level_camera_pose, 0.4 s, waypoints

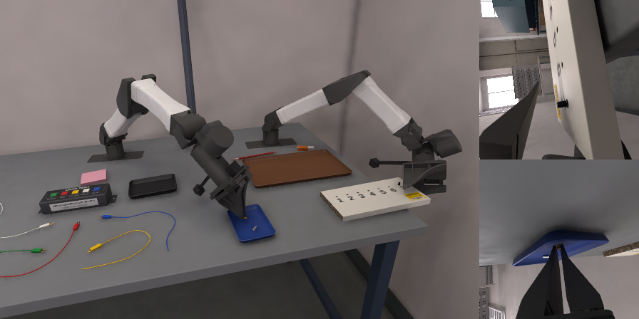R -15 452 619, 63 71 -32, 50 -5 87, 6. L 434 449 687, -40 21 -89, 30 95 9, 49. Camera 469, -2 44 90, 100 4 0
R496613405563571468550495587006 L608612422460521411530595509049

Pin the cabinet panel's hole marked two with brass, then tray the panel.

R496613405563571468550495587000 L605598421460521411530595509006
